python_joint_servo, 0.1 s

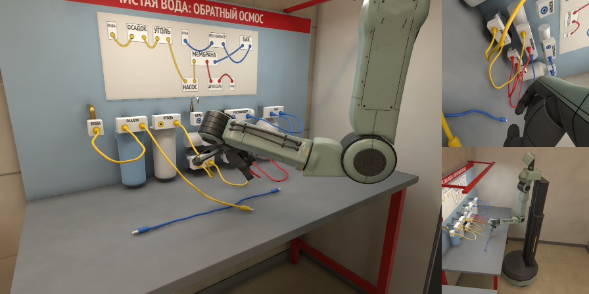R joints -23 -5 110 -59 -109 44, 411 -58 108, -33 -47 -82, 65 -74 17, 11, tips 22 35 129, 23 77 130, 8 52 90, -14 49 79. Torso joints 733. Base. Camera -41 609 396, 64 -73 -24, -76 -65 -1
arm.servo_j([-0.400, -0.094, 1.915, -1.027, -1.909, 0.770])
arm.gripper.move(0.011)
arm.move_thumb(0.022, 0.035, 0.129)
arm.move_index(0.023, 0.077, 0.130)
arm.move_middle(0.008, 0.052, 0.090)
arm.move_ring(-0.014, 0.049, 0.079)
torso.move(0.733)
base.move(0.000, 0.000, 0.000)

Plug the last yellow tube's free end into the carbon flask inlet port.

arm.servo_j([-0.422, -0.117, 1.886, -0.936, -1.882, 0.923])
arm.move_thumb(0.023, 0.035, 0.128)
arm.move_middle(0.007, 0.052, 0.090)
arm.move_ring(-0.014, 0.048, 0.079)
